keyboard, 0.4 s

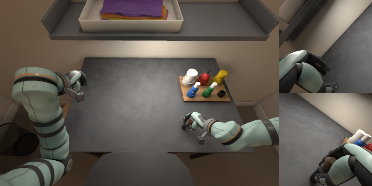R 216 573 186, -27 96 -3, -10 0 100, 16, tips 13 23 104, 18 51 105, 3 53 105. L -214 405 271, 0 100 7, -1 7 -100, 29, tips 13 -19 104, 18 -60 105, 3 -60 105. Base. Head 0 52. Camera 625, 0 85 53, 100 0 0

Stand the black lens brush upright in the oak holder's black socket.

R> d32 r23 w9 i1 e2 x15
